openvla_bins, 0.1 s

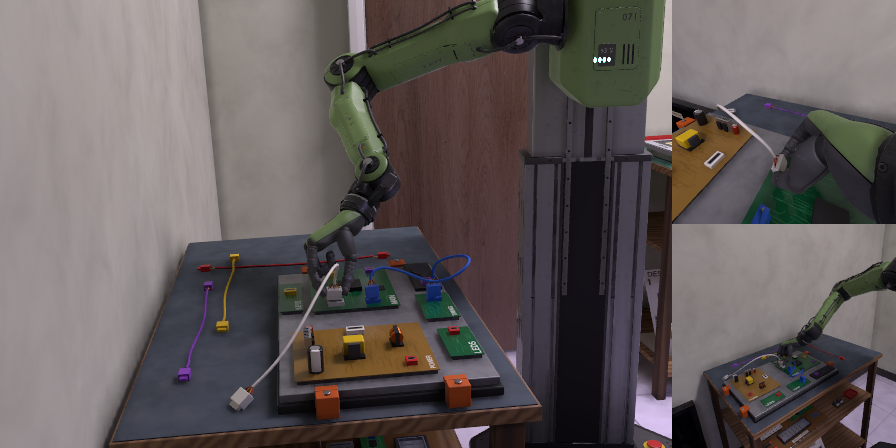R -4 106 1207, 11 95 -28, -98 6 -18, 10, tips 15 30 124, 15 65 125, 7 45 62, -11 43 56. Base. Camera 1271, -5 -96 -27

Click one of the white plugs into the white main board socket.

129 128 128 127 138 132 0 129 131 127 129 126 127 128 128 128 128 128 128 128 128 128
